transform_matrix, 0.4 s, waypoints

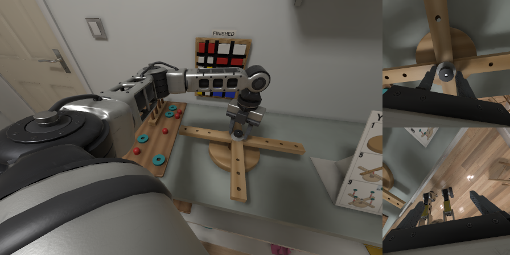R 363 -178 269, 0 0 -100, 0 -100 0, 110. L 476 229 115, 0 0 -100, 26 -97 0, 47. Base. Head 49 41. Camera 95 64 472, 49 57 -66, 76 -65 0
right matrix: 1.000 0.000 0.001 0.363 0.000 -1.000 0.001 -0.178 0.001 -0.001 -1.000 0.269; gripper: 0.110
left matrix: 0.966 0.257 -0.001 0.476 0.257 -0.966 0.000 0.229 -0.001 0.000 -1.000 0.115; gripper: 0.047
base: 0.000 0.000 0.000
head: 0.859 0.721

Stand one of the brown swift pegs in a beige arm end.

left matrix: 0.968 0.253 -0.001 0.476 0.253 -0.968 0.000 0.229 -0.002 0.000 -1.000 0.130
